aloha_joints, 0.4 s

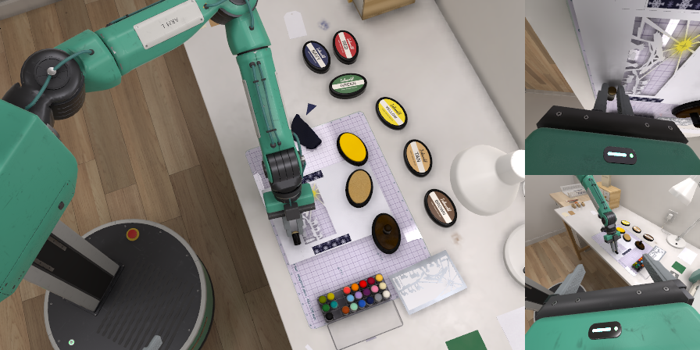R joints 39 29 -22 119 -86 82 -44, 502 -65 1275, -1 89 -45, 96 13 23, 110. L joints 69 64 -106 107 71 -32 -4, 530 299 928, 28 -36 -89, 79 61 0, 17. Torso joints 820. Camera 724 -55 2307, -22 30 -93, 90 43 -7
[1.203, 1.123, -1.849, 1.860, 1.236, -0.567, -0.076, 0.16, 0.672, 0.502, -0.376, 2.068, -1.501, 1.440, -0.773, 1.00, 0.820]

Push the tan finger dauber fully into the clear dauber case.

[1.301, 1.112, -1.833, 1.924, 1.194, -0.728, -0.177, 0.13, 0.672, 0.502, -0.376, 2.067, -1.502, 1.440, -0.773, 1.00, 0.820]
